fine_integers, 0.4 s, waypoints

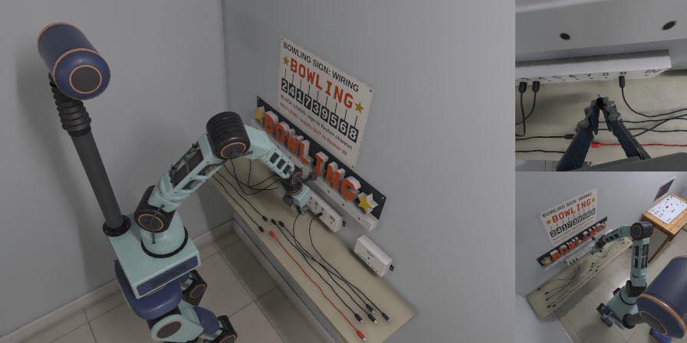R 534 -84 106, 35 8 -93, 22 -98 0, 11. Base. Camera -145 -784 1205, 41 60 -68, 83 -56 1
53439,-8374,10565,-30311,-3375,-5590,1094,0,0,0

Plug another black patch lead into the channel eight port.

55462,-9494,10311,-30884,-320,-5637,0,-1,0,0
